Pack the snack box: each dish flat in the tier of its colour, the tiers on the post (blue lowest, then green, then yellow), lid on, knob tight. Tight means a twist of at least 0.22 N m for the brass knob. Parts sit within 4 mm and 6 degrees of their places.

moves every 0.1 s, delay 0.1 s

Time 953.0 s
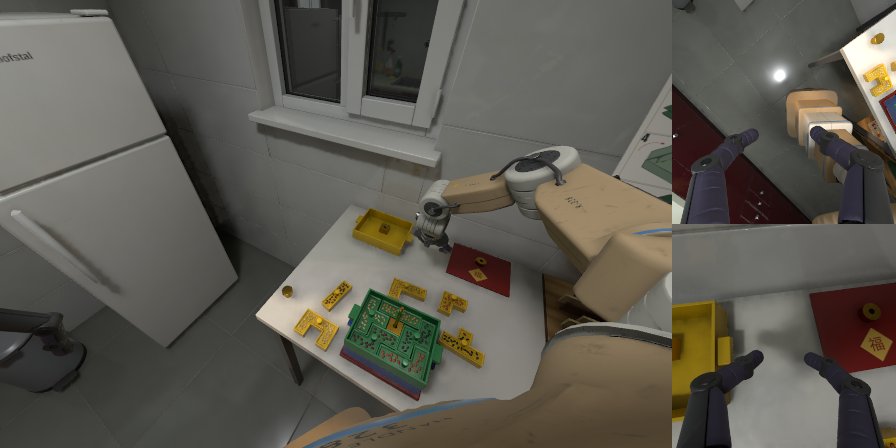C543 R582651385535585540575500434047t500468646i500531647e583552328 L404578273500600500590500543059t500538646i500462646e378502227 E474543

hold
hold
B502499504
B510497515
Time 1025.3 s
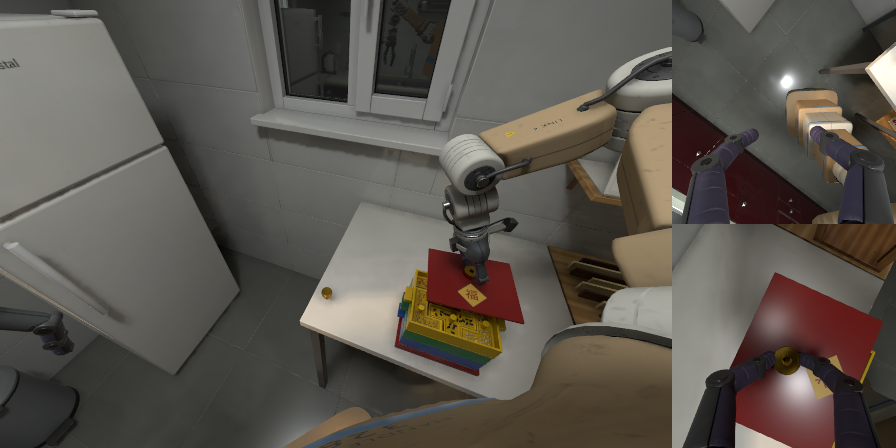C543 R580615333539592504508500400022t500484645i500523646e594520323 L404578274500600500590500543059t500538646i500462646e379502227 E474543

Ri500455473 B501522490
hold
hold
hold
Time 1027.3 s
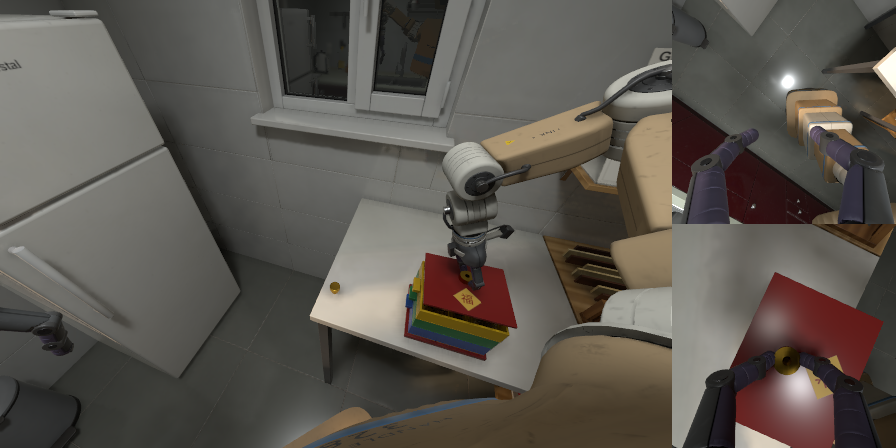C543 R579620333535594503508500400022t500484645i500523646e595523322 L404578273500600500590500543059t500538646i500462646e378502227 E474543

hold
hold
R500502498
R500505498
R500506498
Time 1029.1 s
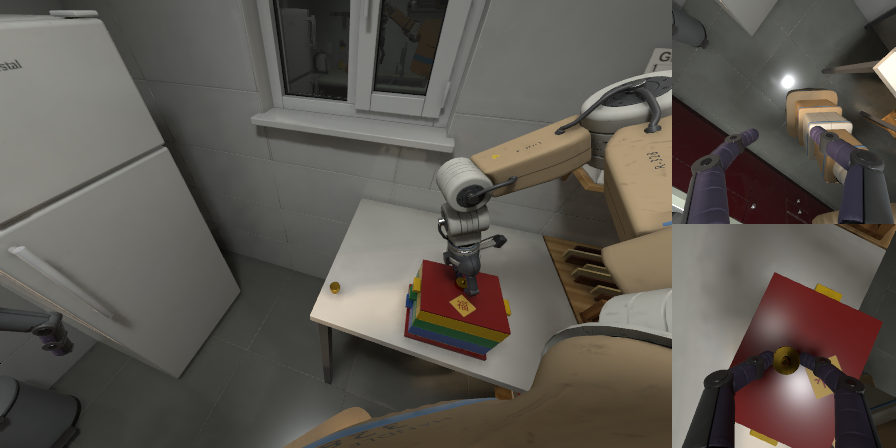C543 R579627333535594502508499400026t500481645i500524646e593527324 L404578273500600500590500543059t500538646i500462646e378502227 E474543

Rt500489501i500507501
Rt500489501i500508501
Rt500490501i500507501
R499496500i500507501
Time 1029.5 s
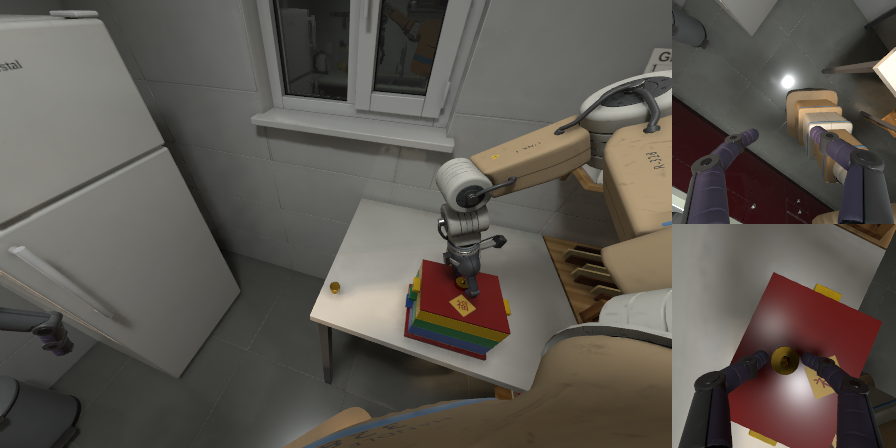C543 R578627332535594502508499400040t500472645i500529646e593527325 L404578273500600500590500543059t500538646i500462646e378502227 E474543

R497489500i500503501
R488485501498498500500i500501500
R473485503495495500500t500501500i500498500
R460490506494494501500t500502500i500498500
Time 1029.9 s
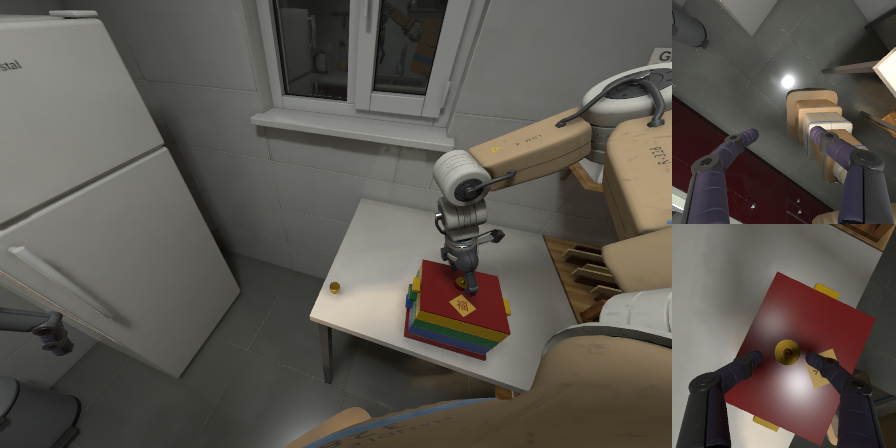C543 R572622334535594500512496401049t500467646i500533647e588524326 L404578273500600500590500543059t500538646i500462646e378502227 E474543

R453498508494494502500i500498500e456496513
R450506509496494503500e453501512
R451512510498495504500t500501500
R453516509500497505500
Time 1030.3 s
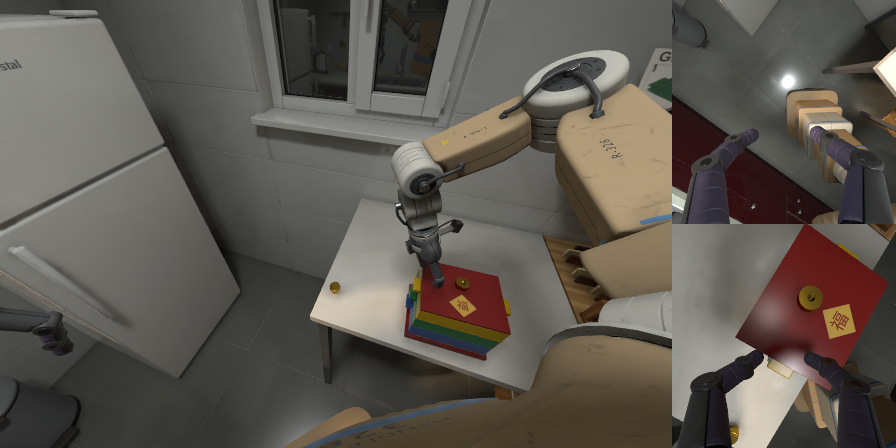C543 R555624337532595497520490402046t500468646i500531647e575523330 L404578273500600500590500543059t500538646i500462646e378502227 E474543

R455518509501498505500
R454520510503499506500
R454521511504499506500
R456522511504500506500
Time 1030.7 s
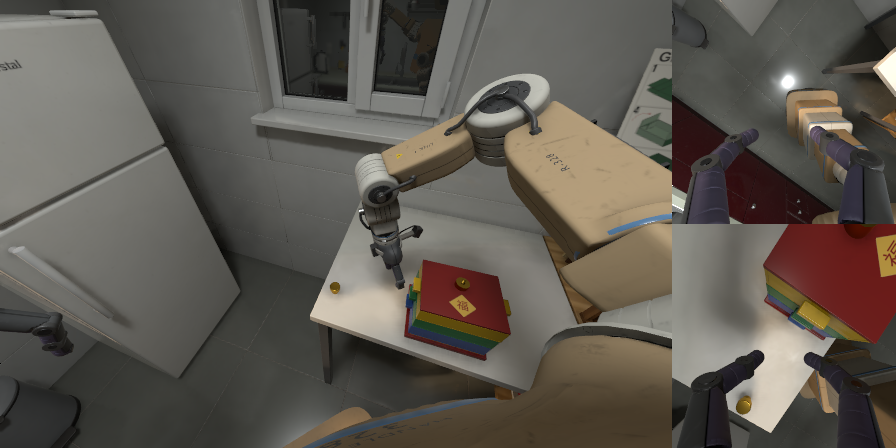C543 R532634343525597500523494403046t500469646i500531647e555532332 L404578273500600500590500543059t500538646i500462646e378502227 E474543

R456522510503502507500
R456522510503505509500
R457523511503508510500
R459523511502511510500
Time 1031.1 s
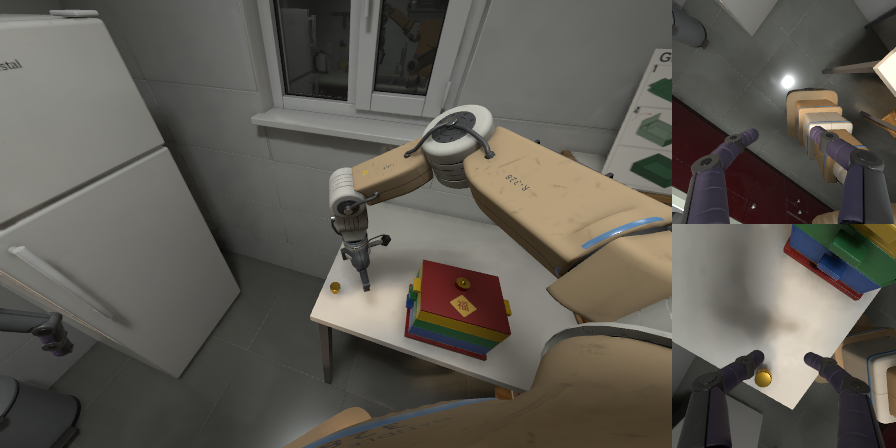C543 R515643347516599502518499402045t500469646i500531647e546539331 L404578273500600500590500543059t500538646i500462646e378502227 E474543

R463521509501514511500
R471519507500514510500
R482516505500510507500
R491510503500505504500
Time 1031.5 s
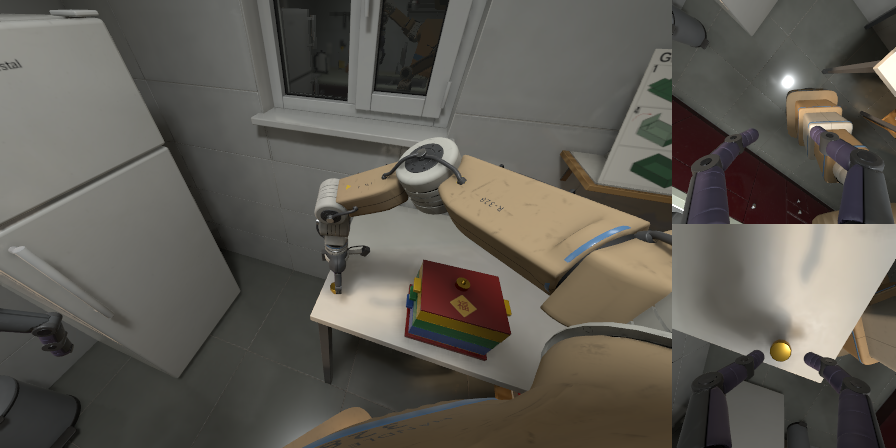C543 R500653351502600500499500400045t500469646i500531647e537551328 L404578273500600500590500543059t500538646i500462646e379502227 E474543

R497504501
R501499500501501501500
hold
hold
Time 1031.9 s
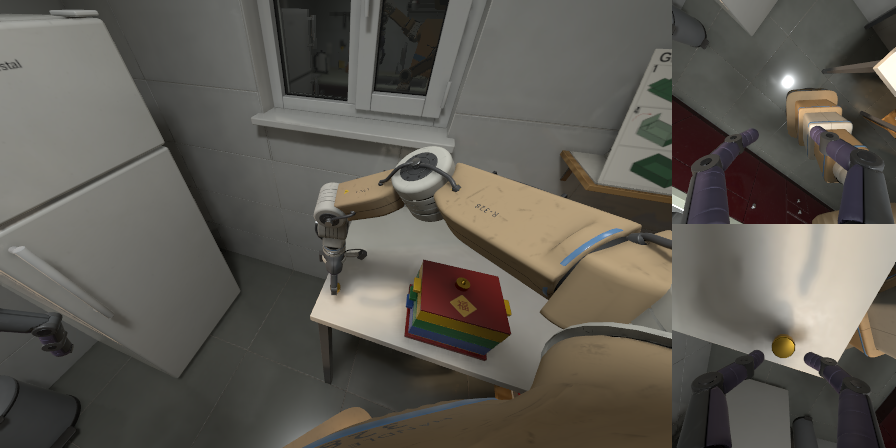C543 R498654351500600500497500400045t500469646i500531647e536552327 L404578273500600500590500543059t500538646i500462646e378502227 E474543

R502508499
R503516499500499501500
R502518498
R502514499
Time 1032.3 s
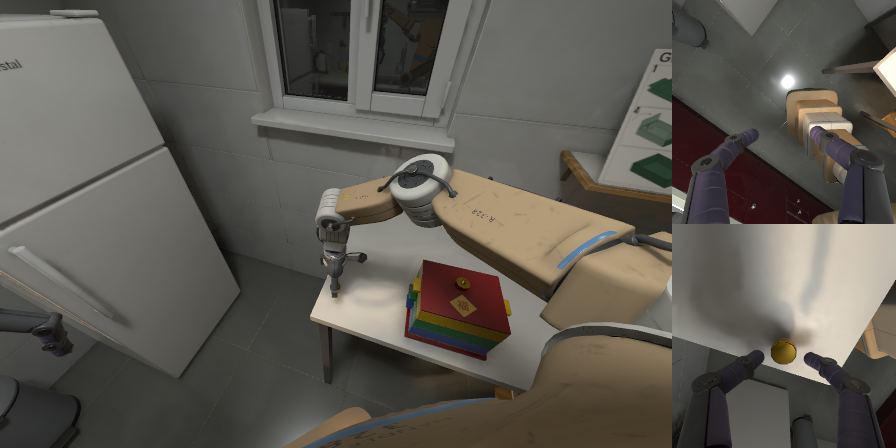C543 R499659351500600500497500400045t500469646i500531647e536555327 L404578273500600500590500543059t500538646i500462646e378502227 E474543

R501508499
hold
hold
Rt500505500i500495500
hold
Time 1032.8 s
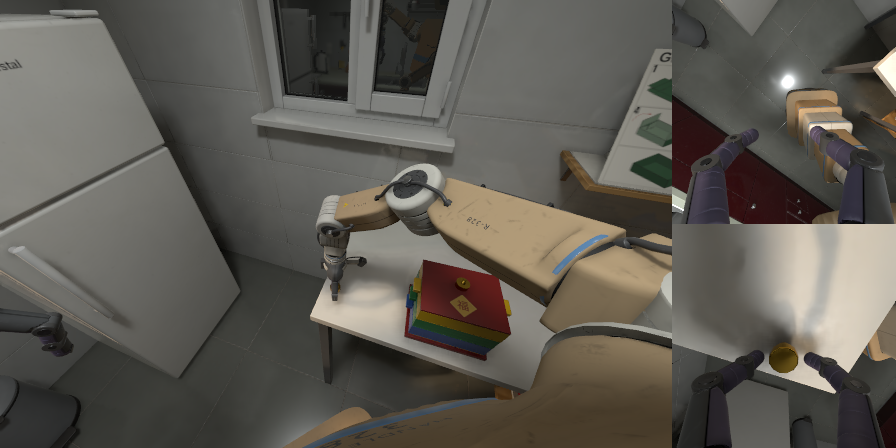C543 R499662351500600500498500400045t500469646i500531647e535558325 L404578273500600500590500543059t500538646i500462646e378502227 E474543

Rt500505500i500495500
Rt500505500i500495500
Rt500505500i500495500
Rt500505500i500495500
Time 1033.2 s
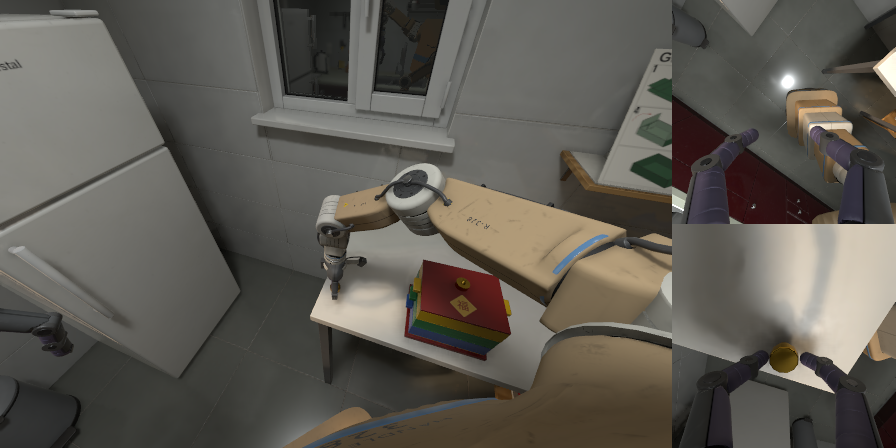C543 R499662351499600500498500400034t500475646i500526647e535558325 L404578273500600500590500543059t500538646i500462646e378502227 E474543

Rt500501500i500499500
Rt500505498i500491497
Rt500511496i500482494
Rt500516494i500476491
hold
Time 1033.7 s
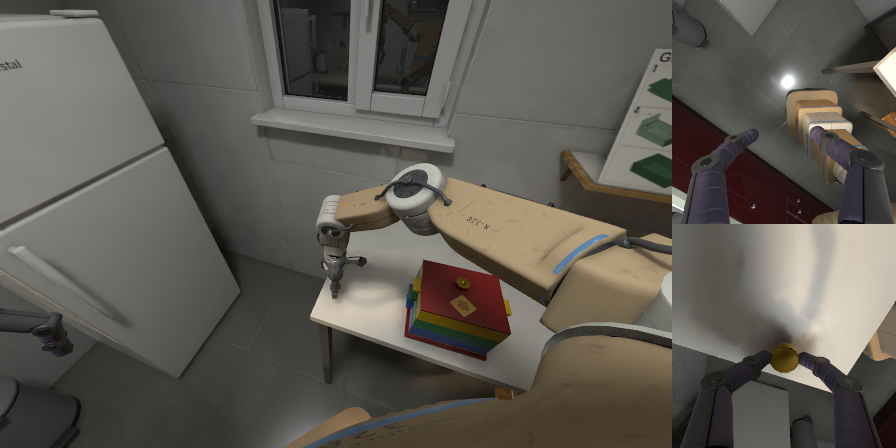C543 R499662351499600500498500400028t500478646i500523646e535558325 L404578273500600500590500543059t500538646i500462646e378502227 E474543

hold
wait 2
R503498498
hold
R502498499
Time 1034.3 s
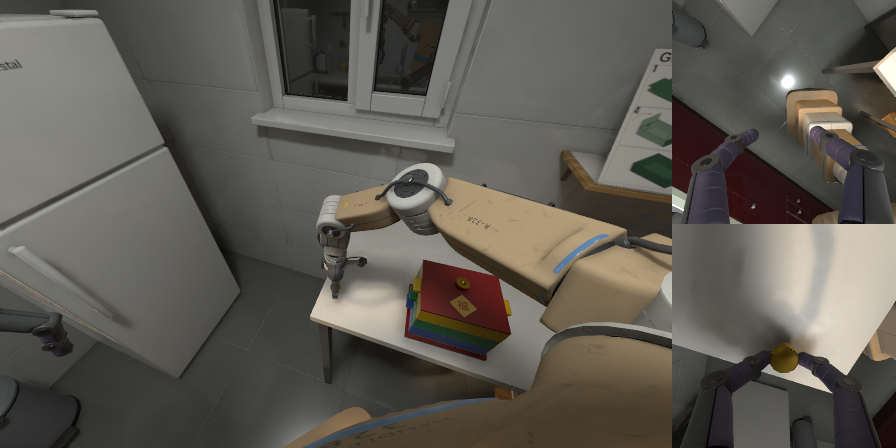C543 R499662351500600500498500400027t500478646i500522646e535558325 L404578273500600500590500543059t500538646i500462646e378502227 E474543

hold
hold
R502490498
R503480499500498500500
R507469500500491499500
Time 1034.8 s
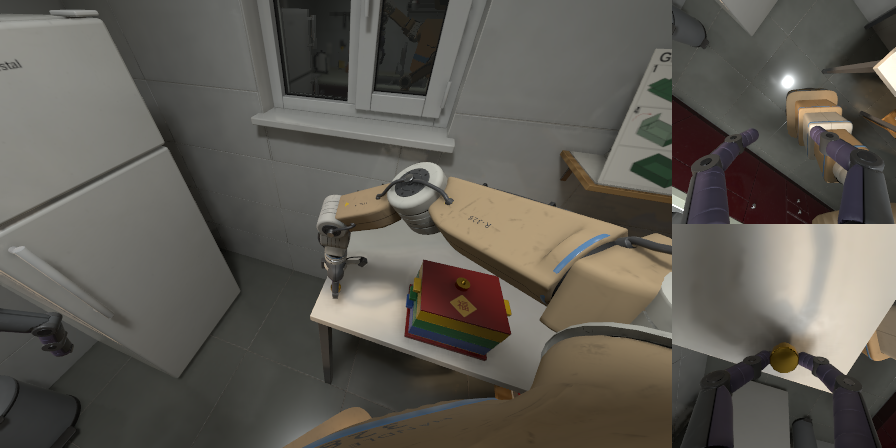C543 R499661351499600500498500400027t500478646i500522646e536557326 L404578273500600500590500543059t500538646i500462646e379502227 E474543

R512461500500482499500
R520458500499469498500
R527461501499458498500e523468509
R531463501499454498500e527471505
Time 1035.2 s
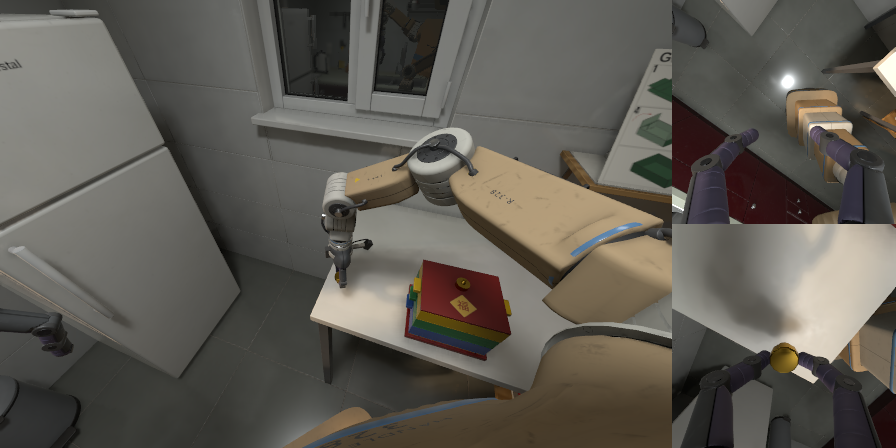C543 R504646352501600501524501403027t500478646i500522646e543544330 L404578273500600500590500543059t500538646i500462646e378502227 E474543

R531462502500453498500e529469504
R532460502501452498500e530471501
R532459502501453498500e532470498
R531460502500455499500e532474496
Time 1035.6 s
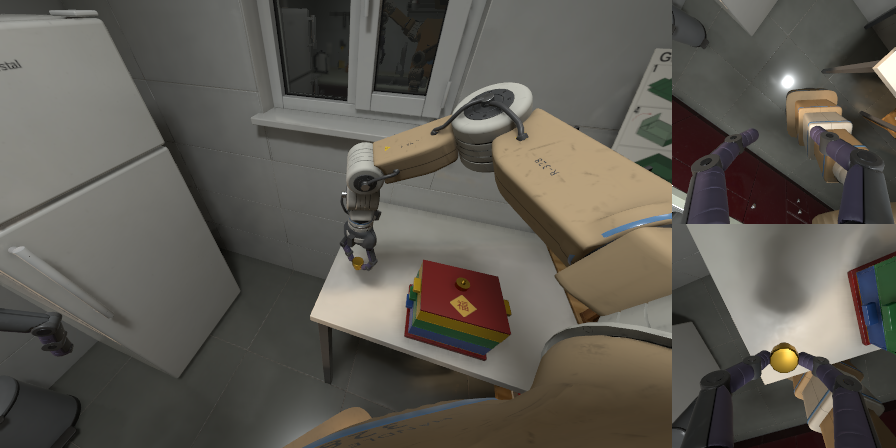C543 R516631353502600503580500440027t500478646i500522646e557531332 L404578273500600500590500543059t500538646i500462646e378502227 E474543

R527463502499460500500e530481495
R520472501497469501500
R513481500496479501500
R506490500497489501500
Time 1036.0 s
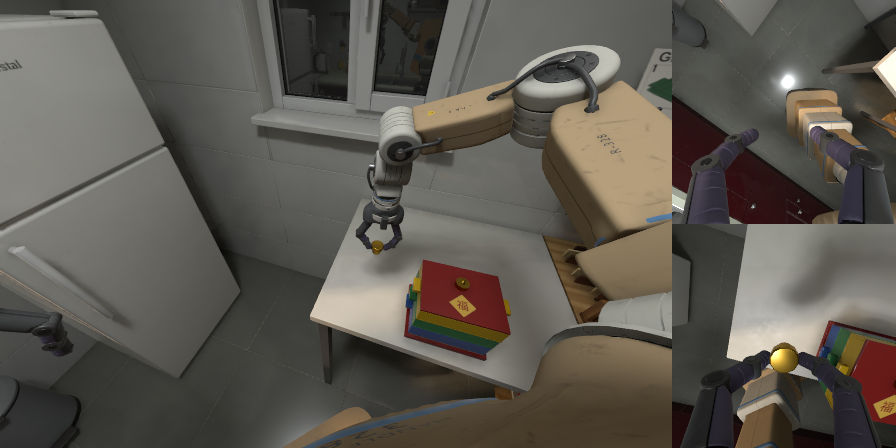C543 R527616354500600503600500494027t500478646i500522646e570521330 L404578273500600500590500543059t500538646i500462646e378502227 E474543

R502496499
hold
R500498498
B500500499
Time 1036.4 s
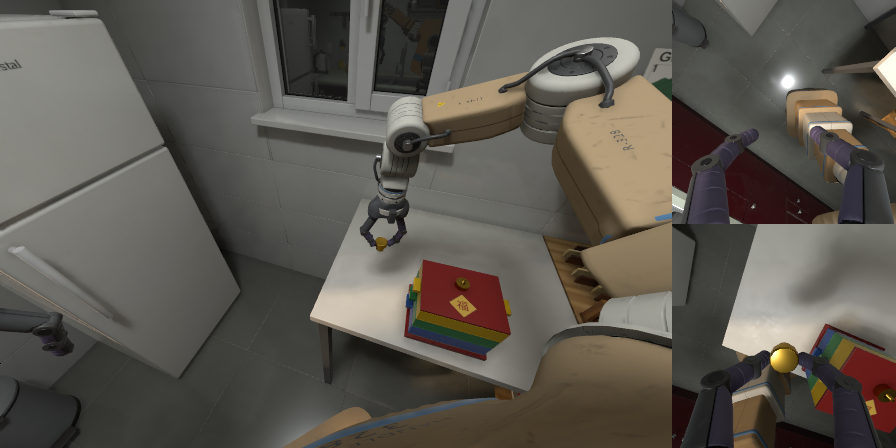C543 R529614354499600500600501504027t500478646i500522646e572520329 L404578273500600500590500543059t500538646i500462646e378502227 E474543

B500500491
B500500477
B500501460
B499501446
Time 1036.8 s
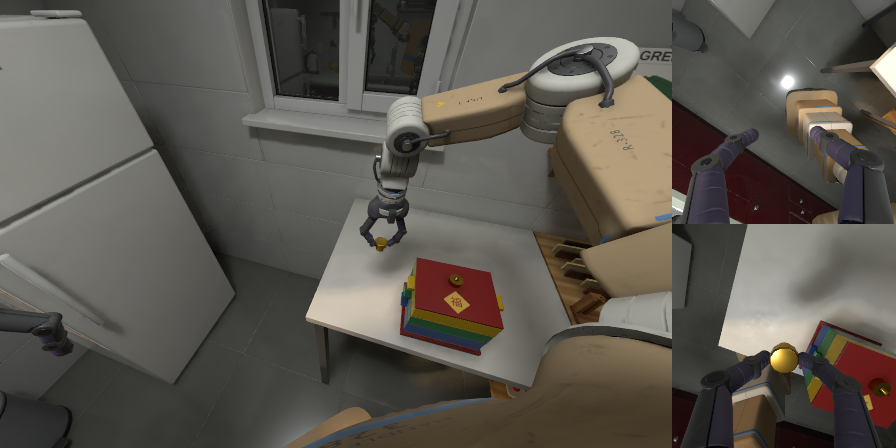C543 R529613354499600500600501504027t500478646i500522646e571520330 L404578273500600500590500543059t500538646i500462646e378502225 E474543

B499501437
B499501432
B500501433
B500501436
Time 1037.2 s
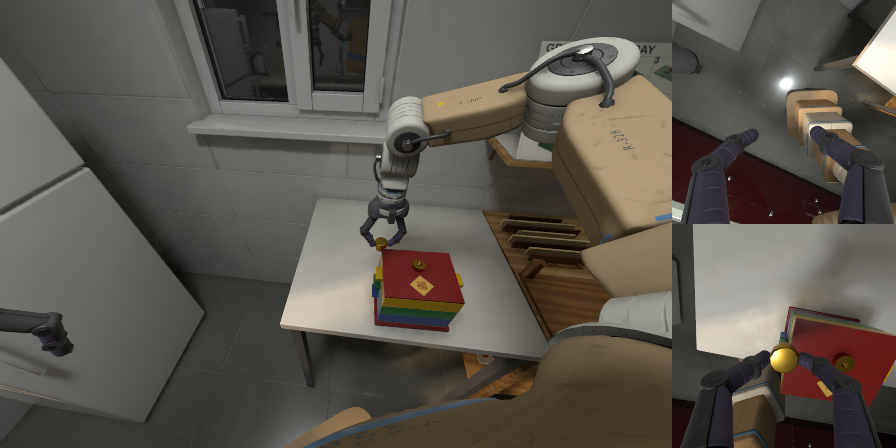C543 R529614354499600500600501504027t500478646i500522646e569520331 L404578273500600500590500543059t500538646i500462646e378502223 E474543

B499500447
B499500459
B500500476
hold
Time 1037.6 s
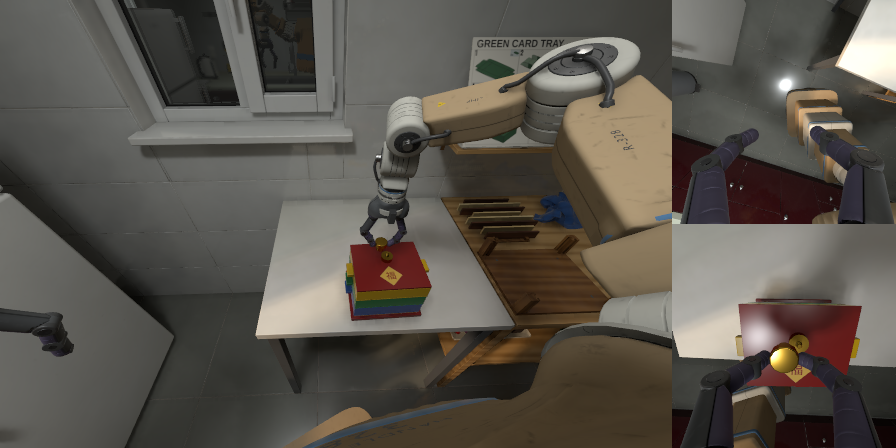C543 R529614354499600500600501504027t500478646i500522646e571520330 L404578273500600499590500543059t500538646i500462646e378502225 E474543

hold
hold
hold
hold
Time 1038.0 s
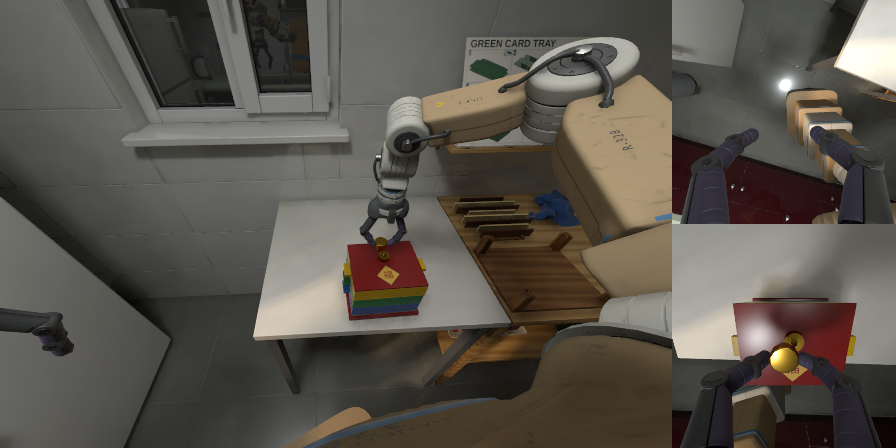C543 R529614354499600500600501504027t500478646i500522646e572520329 L404578273500600500590500543059t500538646i500462646e378502227 E474543

hold
R504499499500496500500
R507499499500490500500
R509498499500485500500
R509499500500483500500e506504500
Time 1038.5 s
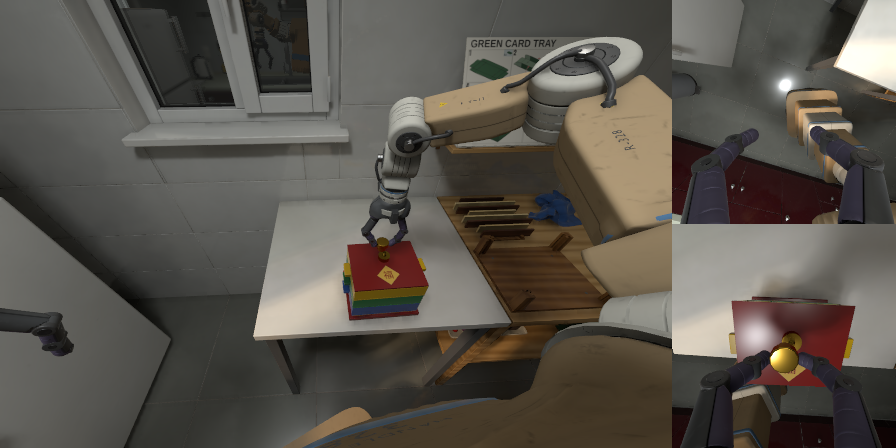C543 R530614354499600500599501511027t500478646i500522646e573520329 L404578273500600500590500543059t500538646i500462646e378502227 E474543

R507502500500485500500e505507501
R504504499500490500500e500507502
R502502499501495500500
hold
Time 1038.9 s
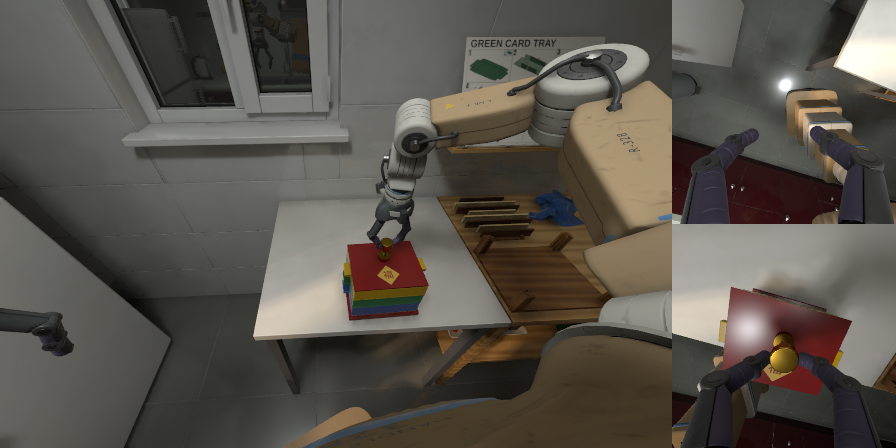C543 R533615354499600500595501532027t500478646i500522646e576522329 L404578273500600500590500543059t500538646i500462646e378502227 E474543

hold
R500498499500500500500
hold
R500499499
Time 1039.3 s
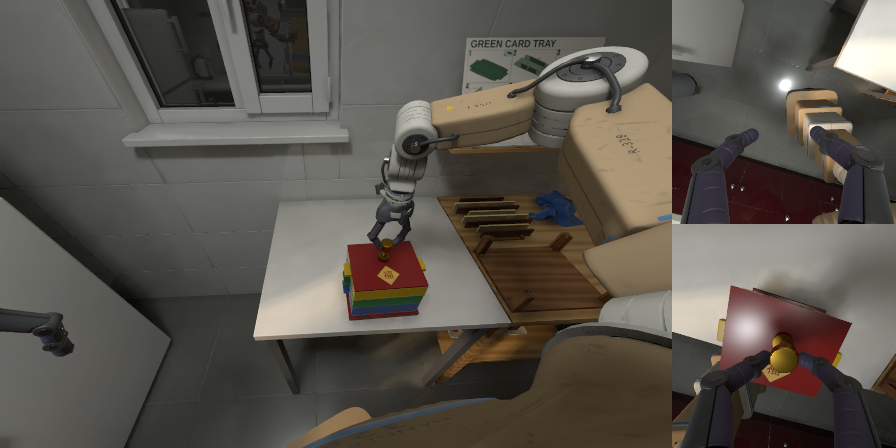C543 R533615354499600500595501532027t500478646i500522646e576522329 L404578273500600500590500543059t500538646i500462646e378502227 E474543

R499502498501500500500
R499505498
R499505498501500500500
R500505498
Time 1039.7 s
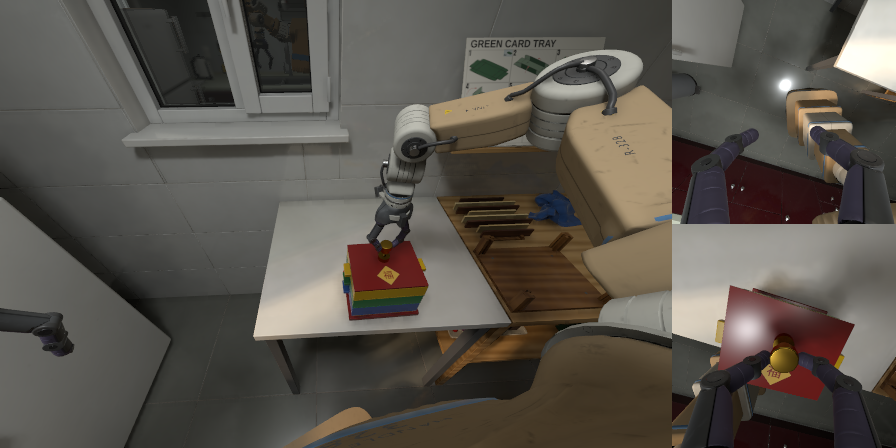C543 R533617354499600501595500532027t500478646i500522646e576523329 L404578273500600500590500543059t500538646i500462646e378502227 E474543

R501504498
R501504499
hold
hold
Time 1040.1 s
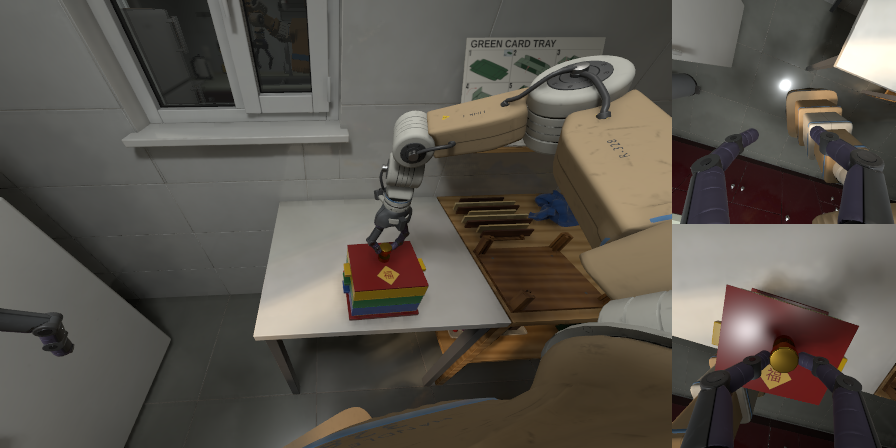C543 R533620354499600501595500532027t500478646i500522646e575524330 L404578273500600500590500543059t500538646i500462646e378502227 E474543

R501499498
hold
R501499498500504500500t500519493i500473489
R501499498500523500500t500529486i500460478
R500499498500544500500t500532484i500456474
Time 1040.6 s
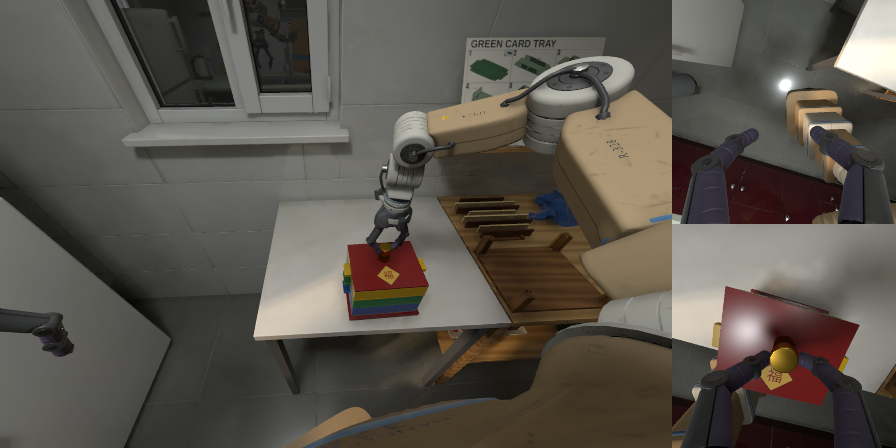C543 R533620354499600501596500527027t500478646i500521646e576524330 L404578273500600500590500543059t500538646i500462646e378502227 E474543

R500499498500555500500
R500499498500557500500t500532484
R500499499499557500500
R500499499499556500500e494506502
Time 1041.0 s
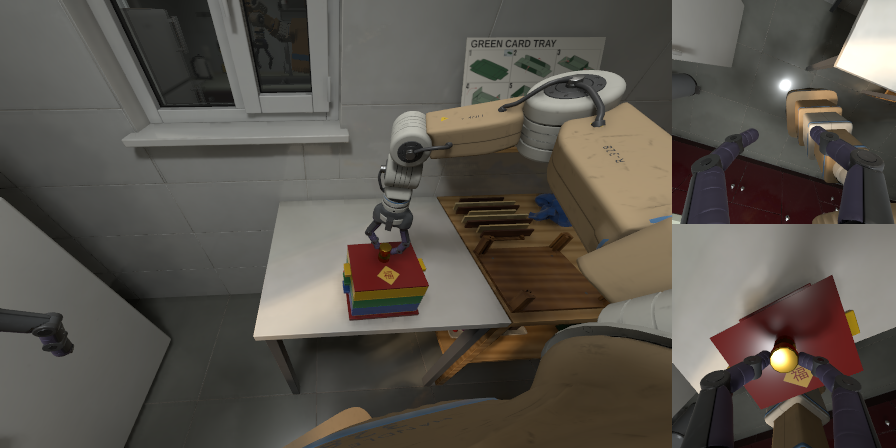C543 R532620354500600501587500451026t500479645i500521646e576528330 L404578273500600500590500543059t500538646i500462646e378502227 E474543

R500499499500557500500e494500501
R500499499500557500500
R501499499500557500500e496503501
R501499499500557500500e494500501
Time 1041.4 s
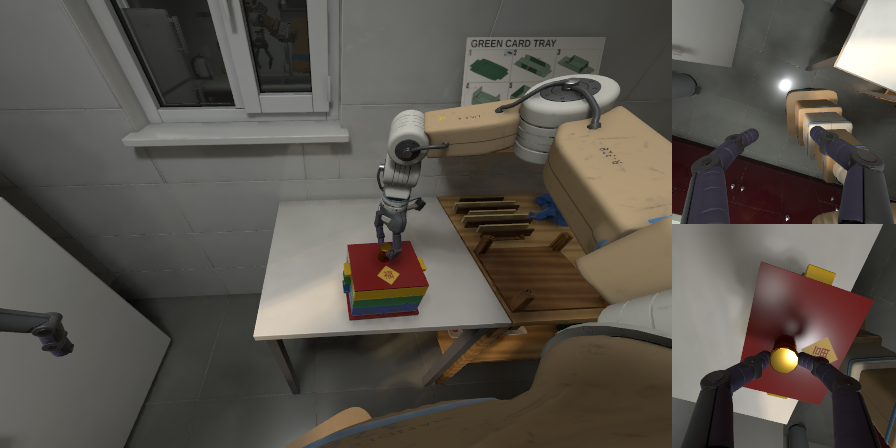C543 R532619355501600500522500403026t500479645i500521646e575529331 L404578273500600500590500543059t500538646i500462646e378502227 E474543

R501499499500557500500
R501499499499558500500e495500501
R501499499499557500500e497497500
R501499499500556500500
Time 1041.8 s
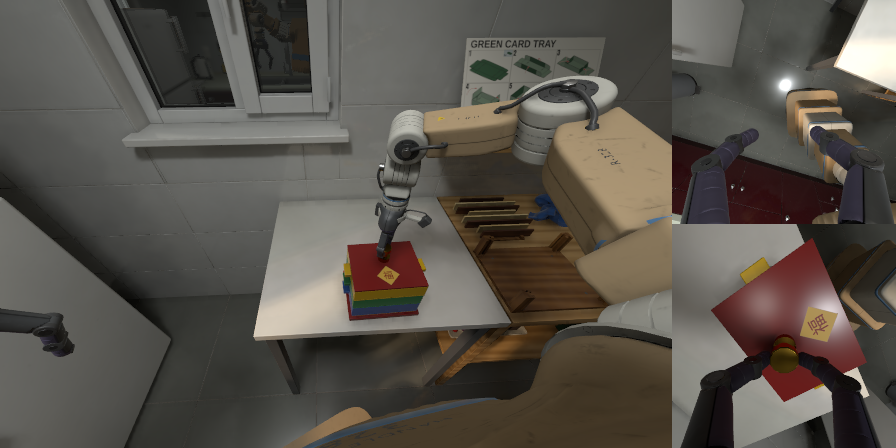C543 R532620355501600499442499418026t500479645i500521646e575529331 L404578273500600500590500543059t500538646i500462646e378502227 E474543

R501499498500556500500e500501500
R501499499500556500500
R501499499500556500500
R501499498500556500500e501500500
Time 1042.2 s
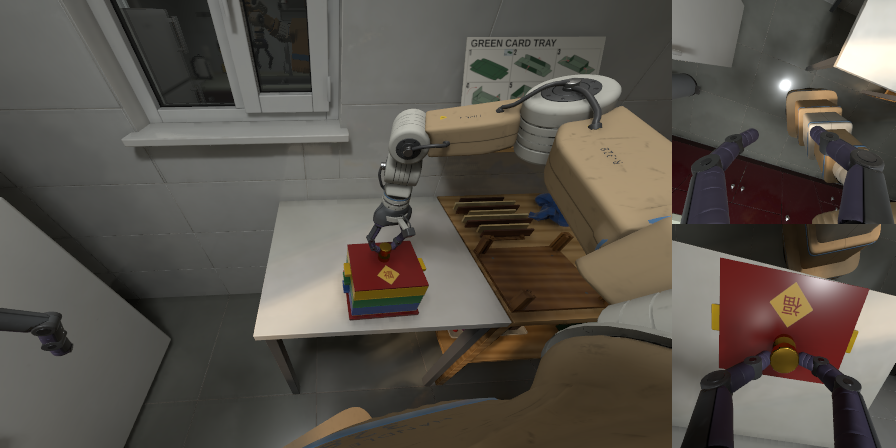C543 R533619355500600499400500497026t500479645i500521646e576530331 L404578273500600500590500543059t500538646i500462646e378502227 E474543

R501499498499557500500
R501499498499557500500e501500500
R501499498500556500500e501499500
R501499498500556500500
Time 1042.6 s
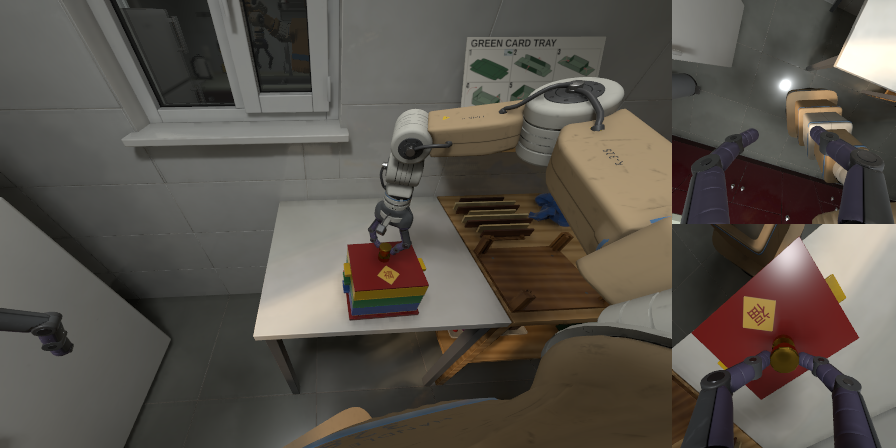C543 R533620355499600499425500566026t500479645i500522646e577529330 L404578273500600500590500543059t500538646i500462646e378502227 E474543

R501499498500556500500
R501499498500552500500e502504500
R501499498500533500500
R501498499500513500500
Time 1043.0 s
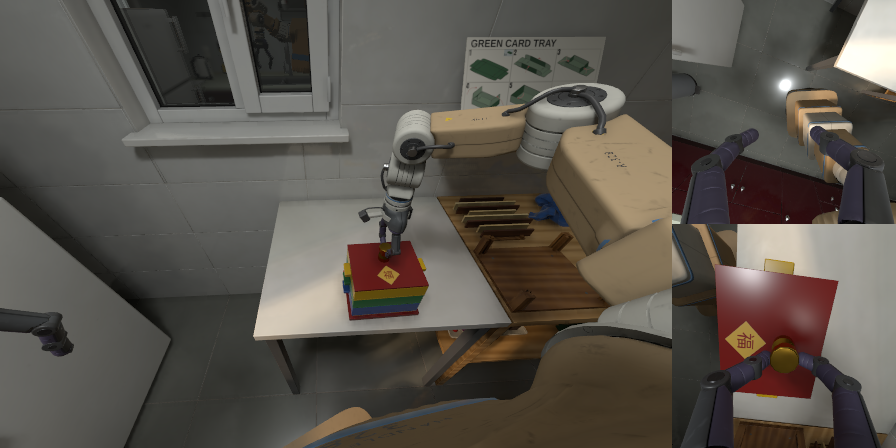C543 R533619355498600500491500600026t500479645i500521646e578530330 L404577273500600500590500543059t500538646i500462646e378501227 E474543

R501499499
hold
R501499499500500500500t500524489i500465482
Rt500509497i500487496
Rt500499500i500501500
Rt500497500i500503500
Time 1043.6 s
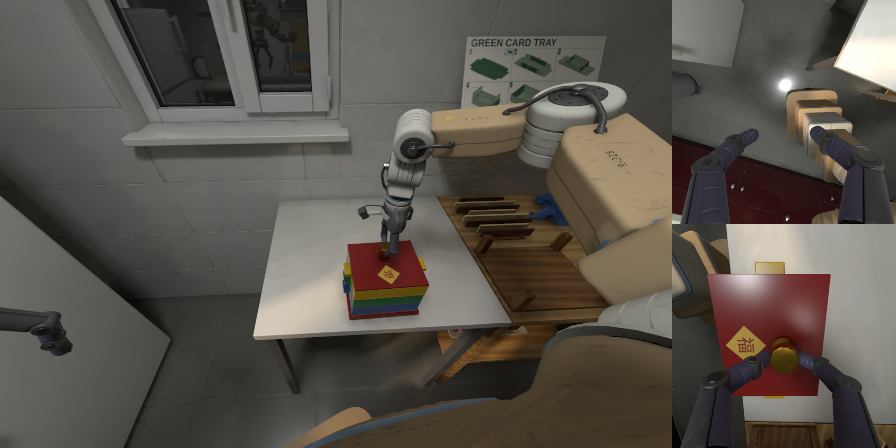C543 R533619355498600500496500600028t500478645i500523646e578530330 L404577273500600500590500543059t500538646i500462646e378502227 E474543

Rt500495500i500504500
Rt500494500i500505500
hold
hold
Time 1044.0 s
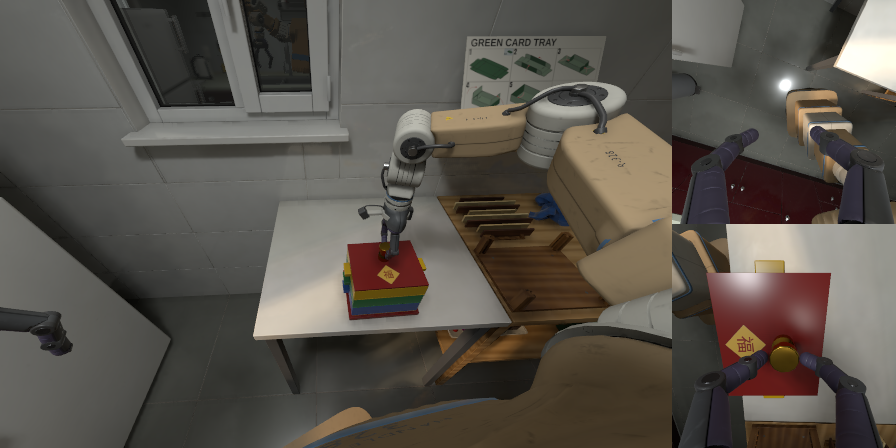C543 R533619355498600500496500600038t500472645i500527647e578530330 L404577273500600500590500543059t500538646i500462646e378502227 E474543

R500498498500496500500
R500498498501476500500
R500498498501454500500
R500499499501443500500
